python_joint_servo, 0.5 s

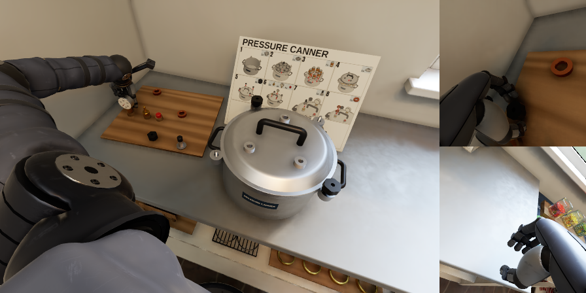R joints 14 42 0 123 47 -90 9, 482 -300 98, 0 0 -100, 96 27 0, 34, tips 16 22 124, 21 71 125, 4 72 125, -13 72 121, -28 74 109. L joints 37 91 -61 73 59 -52 76, 394 763 33, 0 -1 -100, -26 -96 1, 43, tips 15 -18 124, 24 -76 125, 6 -76 125, -10 -40 66, -22 -39 60. Torso joints 711. Base. Head 41 50. Camera 109 51 559, 49 42 -76, 66 -75 0
right.servo_j([0.249, 0.729, -0.008, 2.145, 0.813, -1.573, 0.162])
right.gripper.move(0.034)
right.move_thumb(0.016, 0.022, 0.124)
right.move_index(0.021, 0.071, 0.125)
right.move_middle(0.004, 0.072, 0.125)
right.move_ring(-0.013, 0.072, 0.121)
right.move_little(-0.028, 0.074, 0.109)
left.servo_j([0.648, 1.580, -1.064, 1.275, 1.026, -0.904, 1.332])
left.gripper.move(0.043)
left.move_thumb(0.015, -0.018, 0.124)
left.move_index(0.024, -0.076, 0.125)
left.move_middle(0.006, -0.076, 0.125)
left.move_ring(-0.010, -0.040, 0.066)
left.move_little(-0.022, -0.039, 0.060)
torso.move(0.711)
base.move(0.000, 0.000, 0.000)
head.move(0.719, 0.869)

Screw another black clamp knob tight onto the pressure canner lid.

right.move_thumb(0.015, 0.022, 0.124)
right.move_index(0.022, 0.072, 0.125)
left.servo_j([0.646, 1.581, -1.066, 1.276, 1.023, -0.901, 1.336])
left.gripper.move(0.033)
left.move_thumb(0.015, -0.023, 0.124)
left.move_index(0.024, -0.072, 0.125)
left.move_middle(0.006, -0.071, 0.125)
left.move_little(-0.021, -0.039, 0.059)
